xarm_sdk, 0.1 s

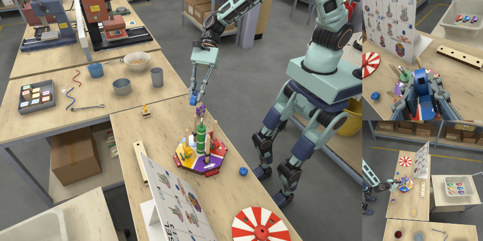R 636 3 234, 52 55 -65, 72 -69 -1, 18. Base. Camera 921 620 743, -25 -69 -68, -93 37 -3
arm.set_servo_cartesian([636.0, 3.0, 234.4, -179.0, -49.5, 45.5])
arm.set_gripper_position(109)
base.move(0.0, 0.0, 0.0)

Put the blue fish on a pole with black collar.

arm.set_servo_cartesian([638.8, 9.0, 234.3, -179.1, -49.2, 36.9])
arm.set_gripper_position(48)
base.move(0.1, -0.2, 0.0)
